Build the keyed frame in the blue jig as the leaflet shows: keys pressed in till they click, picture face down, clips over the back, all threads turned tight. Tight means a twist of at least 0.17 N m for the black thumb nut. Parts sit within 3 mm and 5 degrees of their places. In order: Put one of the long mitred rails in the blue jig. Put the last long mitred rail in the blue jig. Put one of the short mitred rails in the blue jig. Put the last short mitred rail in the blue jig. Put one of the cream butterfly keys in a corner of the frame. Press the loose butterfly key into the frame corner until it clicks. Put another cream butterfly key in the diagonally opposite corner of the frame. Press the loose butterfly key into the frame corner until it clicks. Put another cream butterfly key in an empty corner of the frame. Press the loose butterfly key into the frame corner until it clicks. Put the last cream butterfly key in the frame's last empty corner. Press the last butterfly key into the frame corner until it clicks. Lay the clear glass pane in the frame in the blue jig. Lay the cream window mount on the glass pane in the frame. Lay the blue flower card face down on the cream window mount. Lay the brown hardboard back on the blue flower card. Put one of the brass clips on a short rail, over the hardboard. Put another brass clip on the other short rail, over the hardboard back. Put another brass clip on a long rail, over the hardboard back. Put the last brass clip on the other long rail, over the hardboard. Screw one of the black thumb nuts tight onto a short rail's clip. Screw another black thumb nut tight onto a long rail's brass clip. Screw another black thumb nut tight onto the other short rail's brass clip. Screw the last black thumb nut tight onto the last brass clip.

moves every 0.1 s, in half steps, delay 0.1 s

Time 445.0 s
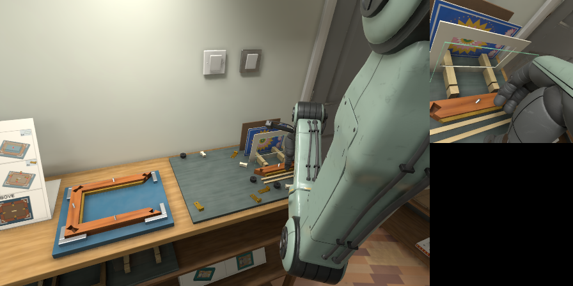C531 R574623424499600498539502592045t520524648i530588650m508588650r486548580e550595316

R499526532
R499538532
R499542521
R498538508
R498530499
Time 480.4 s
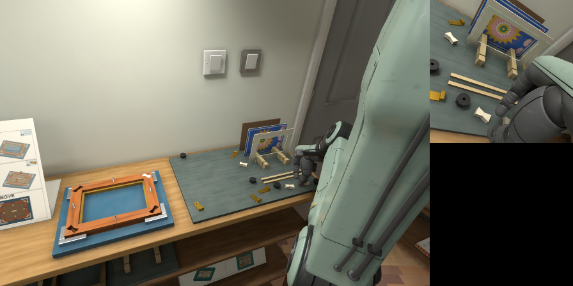C531 R579628406499600500499500600007t519538649i521574650m508553590r487548580e546583299

R486526531
R487538529
R490542520
R495538509
R499532502
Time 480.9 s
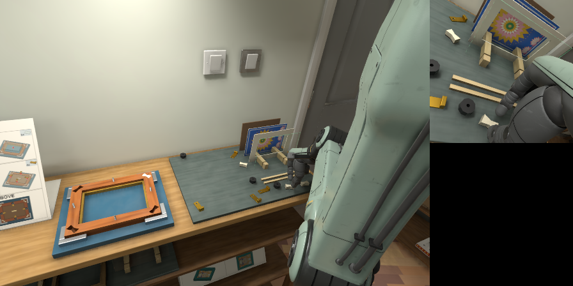C531 R576635411500600499499500600007t519538649i521574650m508553590r487548580e547583302

R501518498
R498506499
hold
R500500500
Rt500501500i500498500
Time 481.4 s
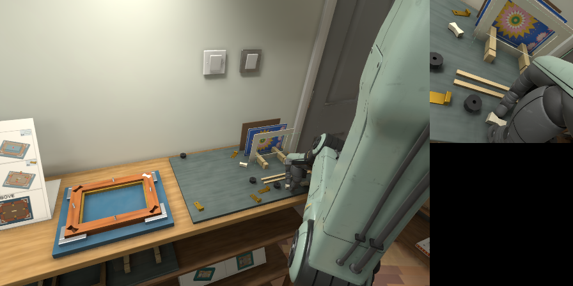C531 R576640411500600500499500600007t519538649i521574650m508553590r487548580e547583302

Rt500504500i501495500
Rt500504500
Rt500504500i501495500
Rt500504500i500495500
Rt500504500i500495500
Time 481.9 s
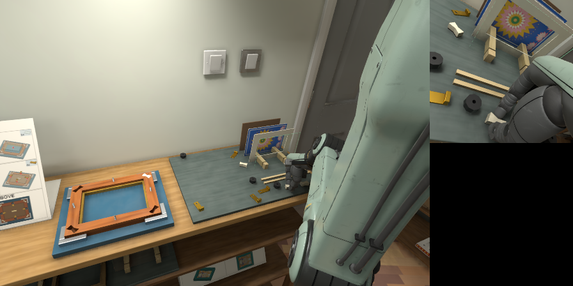C531 R576640411500600500499500600000t520542649i522569650m508553590r487548580e547583302

Rt500502499i500497499
Rt500507498i501493497m500500497r500500498
Rt501512496i502488495m500499496r500500496
Rt501514495i502488495m500500496
R500498500t502514495i502487495m500500496r500500496
